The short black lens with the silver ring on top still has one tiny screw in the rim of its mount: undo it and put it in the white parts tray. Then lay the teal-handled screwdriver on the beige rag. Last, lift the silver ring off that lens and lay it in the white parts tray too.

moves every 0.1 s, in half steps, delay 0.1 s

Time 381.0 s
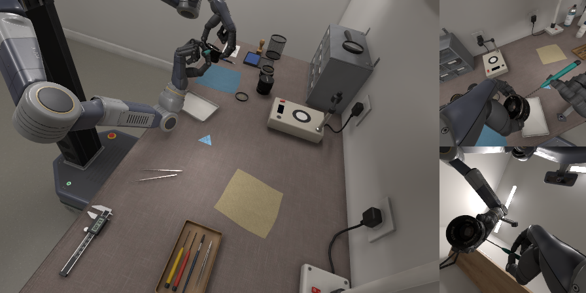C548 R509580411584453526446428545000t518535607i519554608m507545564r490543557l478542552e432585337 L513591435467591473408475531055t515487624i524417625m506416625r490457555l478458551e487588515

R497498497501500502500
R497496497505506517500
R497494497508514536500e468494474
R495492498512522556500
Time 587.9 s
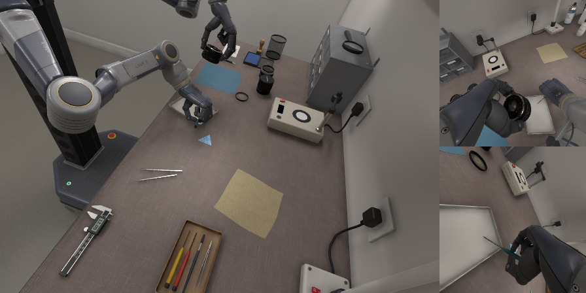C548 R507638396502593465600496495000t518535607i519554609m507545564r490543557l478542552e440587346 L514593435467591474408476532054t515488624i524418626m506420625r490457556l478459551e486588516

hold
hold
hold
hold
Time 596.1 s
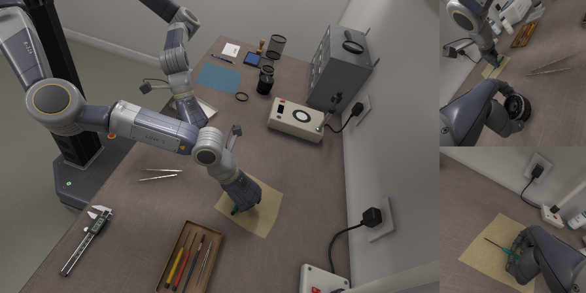C548 R543646332508599514588500453000t518535607i519554609m507545564r490543557l478542552e437584342 L499639376500600501441499581054t515488624i524418626m506420625r490457556l478459551e486594476

R500500504
hold
hold
Rt500503499i500496498 Lt503468493i498517498m500517496
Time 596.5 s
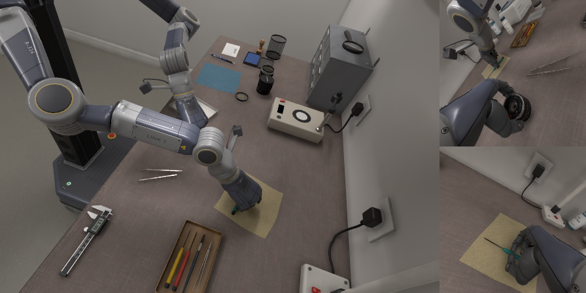C548 R543647333508599514588500453000t518535607i519554609m507545564r490543557l478542552e437585342 L499639376500600501441499581054t515488624i524418626m506420625r490457556l478459551e486594476

Rt500501499i500499499 Lt501489499i499506500m500506499
Rt500499500i500501500 Lt500501500i500499500m500499500
Rt500498500i500502500 Lt500502500i500498500m500498500
Rt500496501i500504500 Lt500502500i500497500m500497500
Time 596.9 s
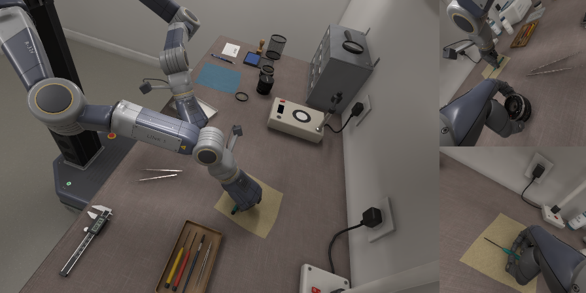C548 R543647333508599514588500453000t518535607i519554608m507545564r490543557l478542552e437585342 L499639376500600501441499581058t515491624i524417626m506418626r490457556l478459551e486594476

Rt500497500 Lt500503500i500496500m500496500
Rt500500499i500504500m500499503r500499502l500499501 Lt500509500i500491500m500491500r500500503l500501504
Rt499502499m500500506r500498504l501498505 Lt500506500i500494500m500494500r500501503l500501503
Ri499502500m500500506r499500504l500499504 Lt500502500i500499499r500502507l501502505
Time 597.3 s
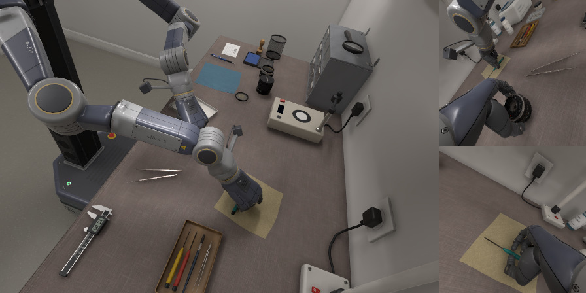C548 R543647333508599514588500453004t518532607i519559608m507544566r490542558l478541553e437585342 L499639376500600501441500581072t515497624i524409626m506411626r490458557l478459553e486594476

Rm500500506r500499505l500500503 Lt500498500r500501504l500500503
Rt500498500i499503499m500499504r500499505l500500502 Lm500501500l500500503
Rm500500503 Lr500500502l500500502
R497496503t500497500i499503500l500500501
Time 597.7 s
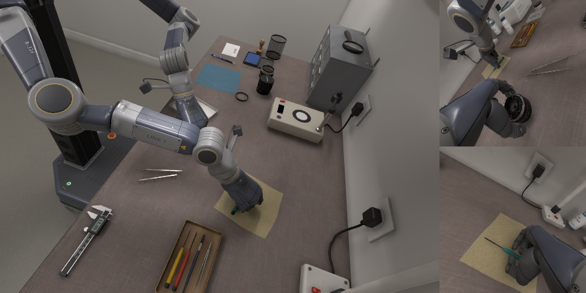C548 R543647333508599514588500453005t517533606i518561608m507543573r490541565l478540557e438585342 L499639376500600501441500581071t515497624i524410625m506410626r490459562l478460557e486594476

R497494503l501500501 Lr500500502l501500502
Ri500501500 Lr500500502
R498492501
R496486501t500497500i500503500l500499501 Lr500501501l500501501
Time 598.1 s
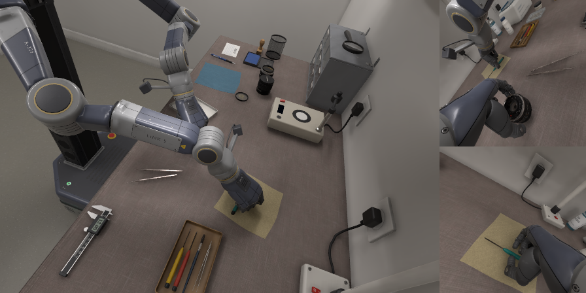C548 R543646333508599514588500453008t517530606i518564608m507544574r490541566l479540558e437584342 L499639376500600501441499581071t515496624i524410625m506411626r490459565l479460559e486594476

R493468503e497484488
R486448503e489478478
R477432501e477476470
R462426496e468476463
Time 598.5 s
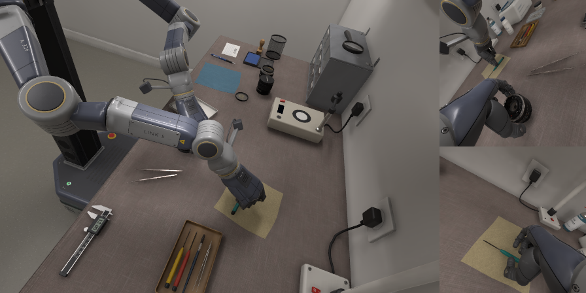C548 R541638333508599514588500453012t517528606i518566608m507544574r490541566l478539559e434580337 L500639376500600501441499581071t515496624i524410625m506411626r490460566l479461560e486594476

R447428487
R436438480
R430444476 L499494503
R428448475 L499490503
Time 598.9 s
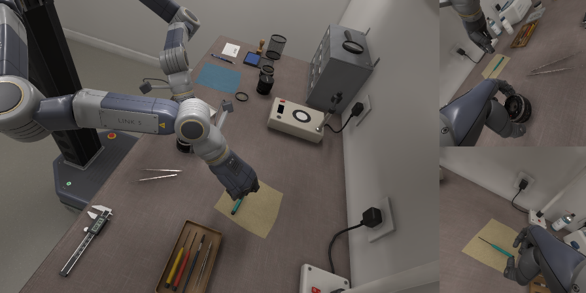C548 R529624329508599513588499453013t517528606i518567608m507544574r490541566l478539559e421577327 L499639376500600501441499581071t515496624i524410625m506411626r490460566l479461560e486594476

R428448475501500502500e439484471 L499486503
R428448477e442478474 L499486503
R434452479 L499486503
R442456480 L499488503
